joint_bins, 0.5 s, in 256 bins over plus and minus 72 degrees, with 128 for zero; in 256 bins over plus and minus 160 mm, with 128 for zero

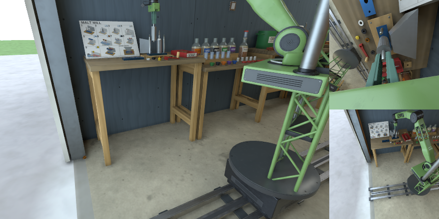R joints -6 41 76 -1 63 -66, 973 87 1043, 0 -2 -100, 95 -31 0, 11. Torso joints 583. Base. Camera -192 1126 1018, 65 -65 -40, -70 -71 1

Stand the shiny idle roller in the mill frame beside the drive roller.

128 132 135 128 116 128 14 128 128 128 128
